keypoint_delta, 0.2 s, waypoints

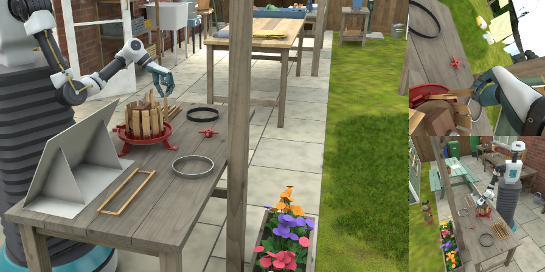R -171 523 1647, 11 94 -32, 97 -4 24, 2, tips 15 38 125, 24 54 126, 6 55 125, -10 41 58, -22 41 52. Base. Camera 1509, 0 40 92, 100 1 0

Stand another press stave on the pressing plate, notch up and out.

R483506494504500502496501500t501509497i499495499m500496498r500500500l501499501 B500499500
